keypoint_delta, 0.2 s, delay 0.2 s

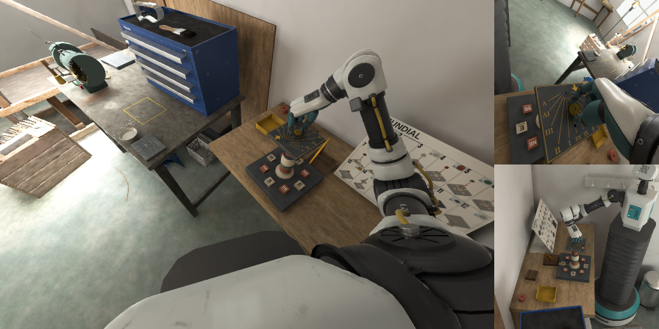R 163 397 403, 2 100 -1, -99 2 11, 3, tips 1 34 124, 28 58 125, 6 45 69, -10 42 62, -21 40 56. Base. Camera 679, 0 82 57, 100 0 0

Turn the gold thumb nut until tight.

R499500500496500501505500500t515511496i492490495m500500499r500500500l500500500
